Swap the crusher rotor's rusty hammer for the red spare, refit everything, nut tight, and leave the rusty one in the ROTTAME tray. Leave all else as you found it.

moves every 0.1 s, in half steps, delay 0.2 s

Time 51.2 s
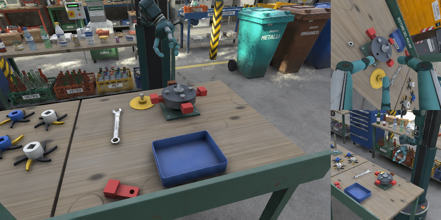C534 R505564461518562423423461450062t500461652i534520653m466520653e476542559

hold
hold
hold
R500502498
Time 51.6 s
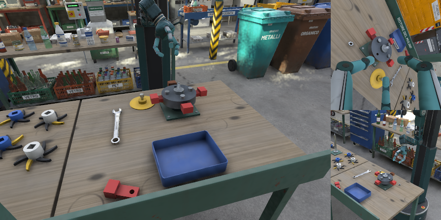C534 R505563462518562423423461450062t500461652i534520653m466520653e476542559

R500508500e500508500
R500522502e500522500
R500536502e500536500
R500548500e500542502
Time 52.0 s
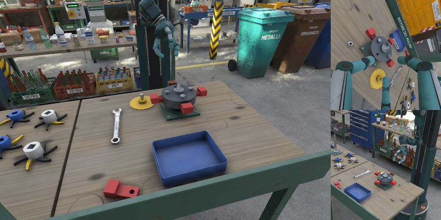C534 R505564461518562423423461450062t500461652i534520653m466520653e476543559

R500552498e500542504
R500548500e500540502
R500540502e500540500
R500538502e500540500
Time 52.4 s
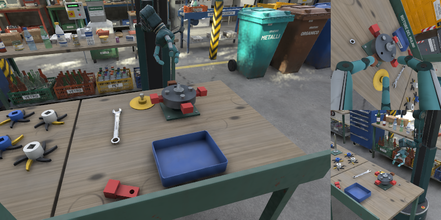C534 R505574461518562423423461450062t500461652i534520653m466520653e476551560

R500538500e500540498
R500540500e500540498
R500540498e500542498
R500542500e500542500
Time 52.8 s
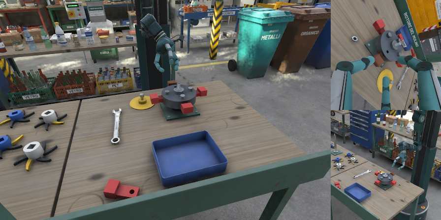C534 R506583462518562423423461450062t500460652i534520653m466520653e476560560

R500538500e500542498
R500528500e500542496
R500512500e500526496
hold
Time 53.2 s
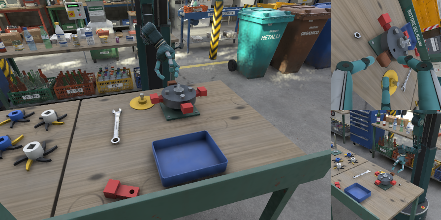C534 R506592462518562423423461450062t500460652i534520653m466520653e476569560

hold
hold
hold
R500502500
